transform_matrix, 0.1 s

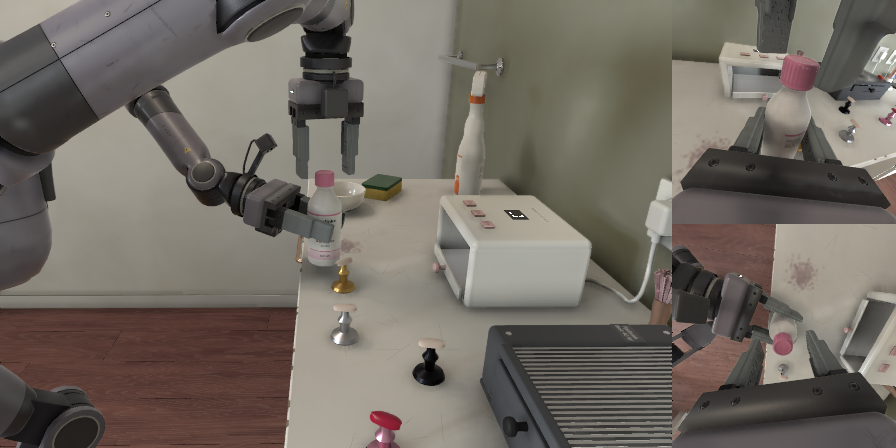R 488 -223 168, 0 0 -100, 94 -35 0, 60. L 489 -235 80, 51 -83 -21, -85 -52 0, 49. Camera 43 -771 357, 60 71 -37, 76 -64 1
right matrix: 0.346 0.938 -0.001 0.488 0.938 -0.346 0.003 -0.223 0.002 -0.001 -1.000 0.168; gripper: 0.060
left matrix: 0.116 -0.853 0.509 0.489 -0.181 -0.522 -0.833 -0.235 0.977 0.004 -0.215 0.080; gripper: 0.049

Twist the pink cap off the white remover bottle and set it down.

right matrix: 0.347 0.938 0.001 0.487 0.938 -0.347 0.003 -0.223 0.003 0.000 -1.000 0.160
left matrix: 0.112 -0.853 0.510 0.489 -0.181 -0.522 -0.833 -0.234 0.977 0.002 -0.213 0.081; gripper: 0.044
